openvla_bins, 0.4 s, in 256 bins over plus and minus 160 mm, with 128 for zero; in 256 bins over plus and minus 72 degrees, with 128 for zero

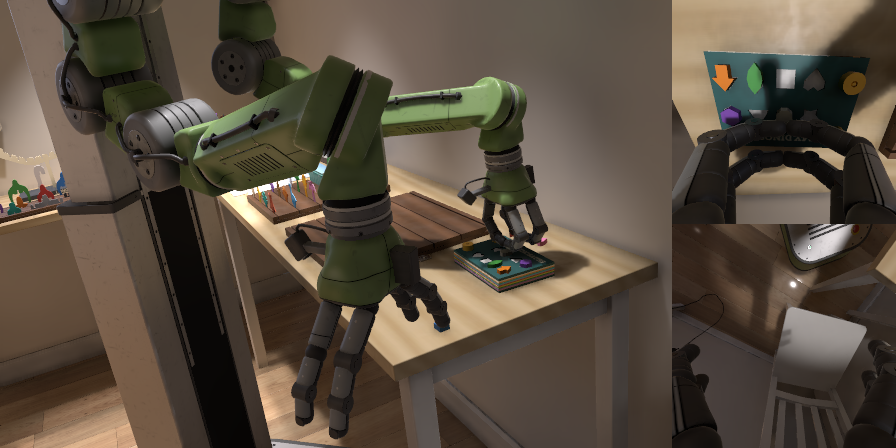R 44 142 586, 15 93 34, 59 -36 73, 126, tips 19 -94 133, 18 94 134, -18 95 134, -18 -94 134. L 314 39 1050, 24 90 36, -32 -28 91, 0, tips 19 9 128, 18 -6 128, -18 -7 128, -18 6 128. Base. Camera 454, -16 -93 -34

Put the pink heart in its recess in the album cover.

127 128 128 128 128 128 255 128 128 128 128 128 128 128 128 128 128 128 128 161 94 160 123 100 118 40 128 129 129 128 127 128 128 126 129 128 130 129 128 128 128
